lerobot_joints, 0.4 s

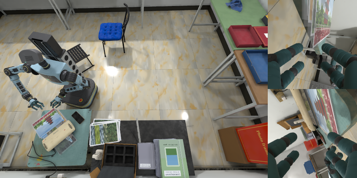R joints 40 76 -91 103 -165 -41 54, 392 -182 81, 37 91 -19, -42 -2 -91, 50, tips 18 -33 131, 19 33 131, -19 33 131, -19 -33 131. L joints -16 10 -62 99 -79 -42 -101, 325 -88 6, 87 -36 -34, 31 -13 94, 30, tips 19 23 131, 19 -23 131, -19 -23 131, -19 23 131. Torso joints 311. Base. Camera 517 1009 1462, -41 -13 -90, -26 97 -2
{"right_j1.pos": 40.4, "right_j2.pos": 76.0, "right_j3.pos": -91.2, "right_j4.pos": 103.1, "right_j5.pos": -164.8, "right_j6.pos": -40.9, "right_j7.pos": 54.4, "right_grip.pos": 45, "right_thumb_x.pos": 18.4, "right_thumb_y.pos": -33.1, "right_thumb_z.pos": 131.0, "right_index_x.pos": 18.6, "right_index_y.pos": 33.1, "right_index_z.pos": 131.2, "right_middle_x.pos": -18.6, "right_middle_y.pos": 33.1, "right_middle_z.pos": 131.1, "right_ring_x.pos": -18.6, "right_ring_y.pos": -32.9, "right_ring_z.pos": 130.9, "left_j1.pos": -16.4, "left_j2.pos": 10.2, "left_j3.pos": -62.3, "left_j4.pos": 98.8, "left_j5.pos": -78.9, "left_j6.pos": -41.7, "left_j7.pos": -100.8, "left_grip.pos": 27, "left_thumb_x.pos": 18.6, "left_thumb_y.pos": 23.0, "left_thumb_z.pos": 131.0, "left_index_x.pos": 18.6, "left_index_y.pos": -23.4, "left_index_z.pos": 130.9, "left_middle_x.pos": -18.6, "left_middle_y.pos": -22.9, "left_middle_z.pos": 131.0, "left_ring_x.pos": -18.6, "left_ring_y.pos": 23.3, "left_ring_z.pos": 131.0, "t1.pos": 310.7, "forward.pos": 0.0, "left.pos": 0.0, "turn_left.pos": 0.0}

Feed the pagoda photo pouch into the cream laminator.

{"right_j1.pos": 40.4, "right_j2.pos": 75.9, "right_j3.pos": -91.2, "right_j4.pos": 103.0, "right_j5.pos": -164.8, "right_j6.pos": -41.0, "right_j7.pos": 54.4, "right_grip.pos": 45, "right_thumb_x.pos": 18.4, "right_thumb_y.pos": -33.2, "right_thumb_z.pos": 130.9, "right_index_x.pos": 18.6, "right_index_y.pos": 33.3, "right_index_z.pos": 131.2, "right_middle_x.pos": -18.6, "right_middle_y.pos": 33.3, "right_middle_z.pos": 131.1, "right_ring_x.pos": -18.6, "right_ring_y.pos": -33.1, "right_ring_z.pos": 130.9, "left_j1.pos": -15.0, "left_j2.pos": 8.9, "left_j3.pos": -61.6, "left_j4.pos": 97.4, "left_j5.pos": -77.3, "left_j6.pos": -40.9, "left_j7.pos": -101.9, "left_grip.pos": 27, "left_thumb_x.pos": 18.6, "left_thumb_y.pos": 23.0, "left_thumb_z.pos": 131.0, "left_index_x.pos": 18.6, "left_index_y.pos": -23.4, "left_index_z.pos": 130.8, "left_middle_x.pos": -18.6, "left_middle_y.pos": -23.4, "left_middle_z.pos": 130.9, "left_ring_x.pos": -18.6, "left_ring_y.pos": 23.4, "left_ring_z.pos": 130.9, "t1.pos": 310.7, "forward.pos": 0.1, "left.pos": -0.2, "turn_left.pos": 0.0}
